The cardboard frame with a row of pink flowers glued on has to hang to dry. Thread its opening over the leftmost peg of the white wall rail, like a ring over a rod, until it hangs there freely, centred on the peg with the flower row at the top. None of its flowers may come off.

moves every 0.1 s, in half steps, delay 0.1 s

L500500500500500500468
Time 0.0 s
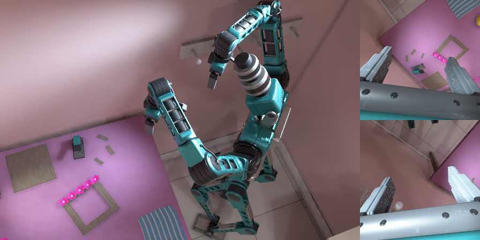C560 R569818484500600500458500409094e617775538 L511818430500600500459500409094e549782370

L494510496
Re494506506 L485524491500496500500e481522489
R498498502 L473538484500488500500e469538482
R496496502e488510507 L463550480500480500500e469542480
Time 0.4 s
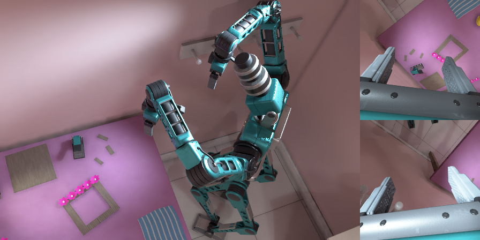C560 R569818484500600500458500409094e617776538 L508821429500600500461500408079e547784369

R498494502e488508507 L463552478500472500500
R498494504 L467546482500466500500
R498494504 L473542484500464500500
R498492504 L473540484500464500500e487524489
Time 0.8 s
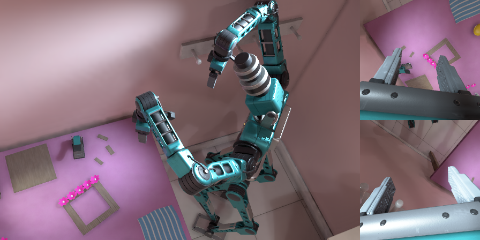C560 R569816484500600500458500409094e615777540 L501832424500600500483500401062e542791365

R496490504 L473536484500464500500e485528489
R496490504 L473536484500464500500e491520491
R496490506 L475538486500464500500e494514494
R496488506 L477538487500464500500e489524491
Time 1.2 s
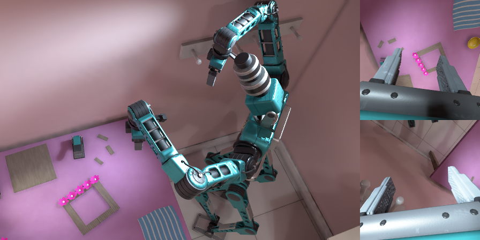C560 R568814485500600500458500409094e615777539 L495841421500600500511500401062e539796363

R494486506 L475538486500464502500e487528491
R492486505 L475538484500464502500e488524493
R494486508 L477538485500464500500e486528493
R494486508 L477538487500464500500e488526493
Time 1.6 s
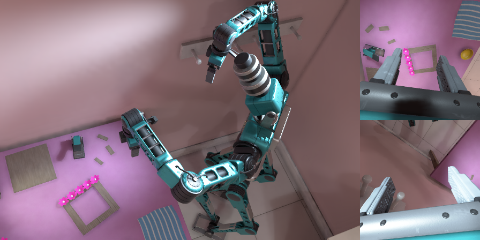C560 R566811487500600500458500409094e614777539 L489849418500600500538500408062e537801362

R494486508 L475538486500464500500
R494484508 L475538486500464500500e490524495
R494484508 L477538487500464500500e488528495
R494484508 L477540487500464500500
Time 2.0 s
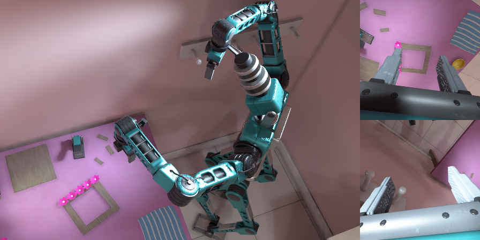C560 R565808488500600500458500409094e614776538 L484858415500600500563500422062e534807361

R494484508 L477540487500464502500
R492482507 L477540487500464502500e492522498
R494482508 L477540487500464500500e490526499
R494484508 L479540487500464500500
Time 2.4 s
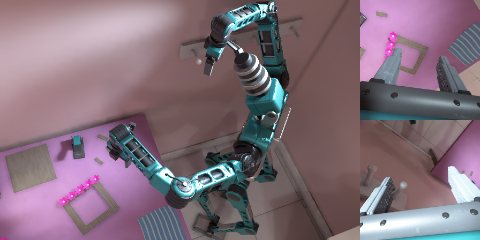C560 R563804490500600500458500409094e613776537 L478867411500600500582500443062e532812361

R493484510 L479540489500464500500
R491484509 L479540489500464500500
R492484507 L479542489500464500500
R494482508 L481542489500464502500
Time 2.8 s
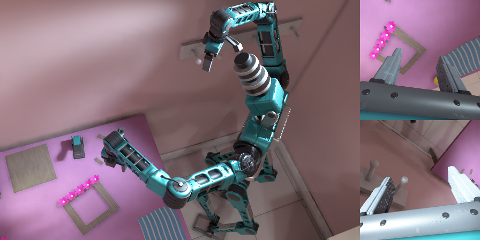C560 R561800492500600500458500409094e612776536 L474876409501600500595499468062e530816361

R494482508 L481540489500464502500e492528499
R494484508 L481542489500464500500e492528501
R492486507 L483544489500464500500e492516507
R492486507e503492486 L483542491500464500500
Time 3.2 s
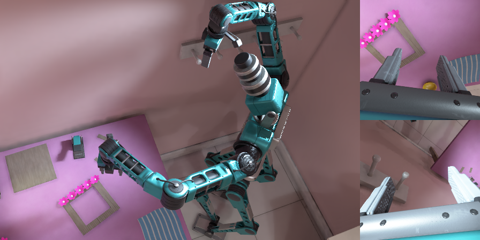C560 R560796494500600500458500409094e611775534 L469886406500600500600500496062e528821362

R494486508e509488483 L483542491500464500500
R496484506e509488483 L485544489500464502500
R494486506e509488483 L485544489500464502500
R494488506e509486481 L485544491500464500500
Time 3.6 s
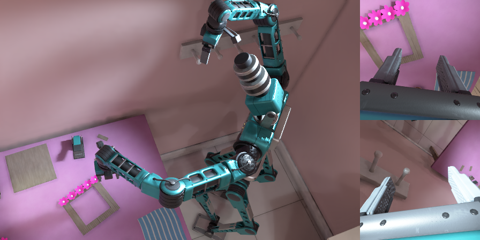C560 R559793495500600500458500409094e613773531 L466895404500600500597500524062e526824365

R496488506e509488481 L486546493500464500500
R496488506e509490483 L486546493500466500500
R496488506e507490482 L487554491500466500500
R496490504e507490482 L485566491500464502500
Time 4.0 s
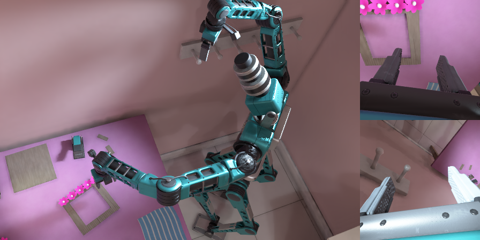C560 R557790497500600500458500409094e615771527 L462906402501600500587500550062e524828368

R496492504e507492484 L486574493500472502500
R496492504e505494486 L488574493502484500500
R498494502e505494488 L492566496
R498496502e505496490 L496554498
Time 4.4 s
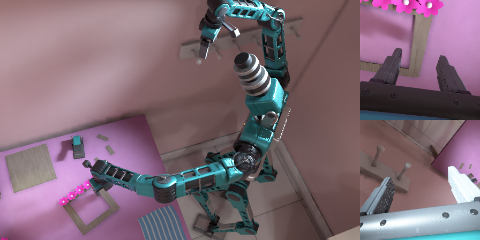C560 R556788497500600500458500409094e616769523 L460922400501600500576499565062e521836373

Re503496490 L498540500500500502500
R500498502 L498530500
R500498500 L500518500
hold
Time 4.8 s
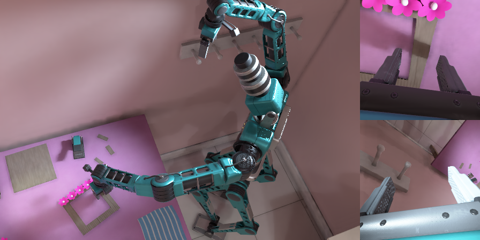C560 R556788498500600500458500409094e616768522 L459931401500600500576500565062e520842376

hold
hold
L498500500
L498502500
L500504502498500500500
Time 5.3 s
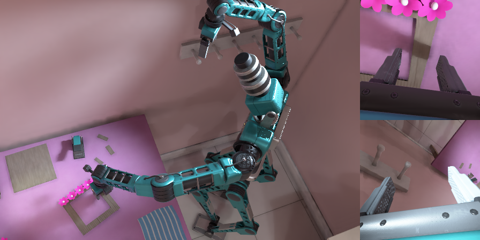C560 R556788498500600500458500409094e616768522 L459931400500600500576500565062e520843376

L500504502
L500506500
L500508500
L500510500
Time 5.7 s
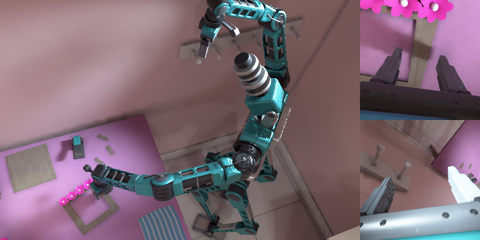C560 R556788498500600500458500409094e616768522 L459932401500600499576500565062e520843377

L500512500
L500510500
L500508500
L500506500
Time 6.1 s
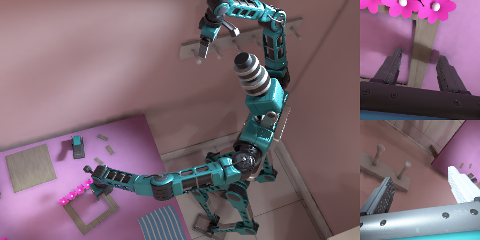C560 R556788498500600500458500409094e616768522 L459934401500600499576500565062e520845378

L500506500
L500508500
L500508500
L498506500
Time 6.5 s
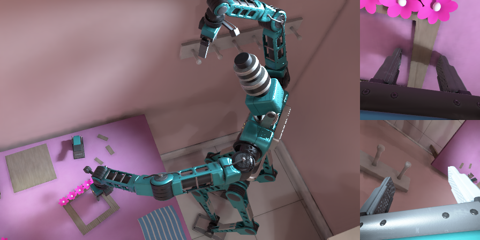C560 R556788498500600500458500409094e616768522 L459936401500600499576500565062e520846378

L498508500
L500500500
hold
hold
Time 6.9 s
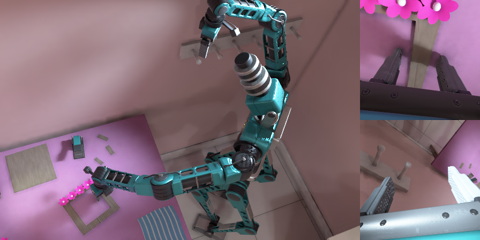C560 R556788498500600500458500409094e616768522 L459936401500600500576500565062e520846378

hold
hold
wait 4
L498500500500500500464
hold
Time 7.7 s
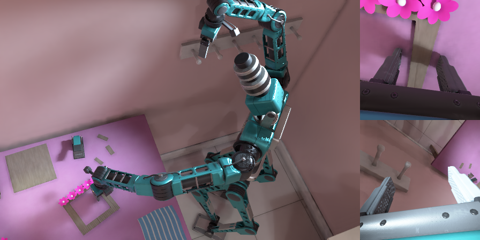C560 R556788498500600500458500409094e616768522 L459936401500600500576500565062e520846378

hold
hold
hold
hold
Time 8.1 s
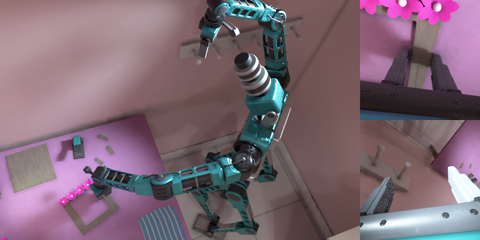C560 R556788498500600500458500409094e616768522 L459936401500600500576500565038e520846378

hold
hold
L500494502
L500480502500500500493
L502464502500500500504
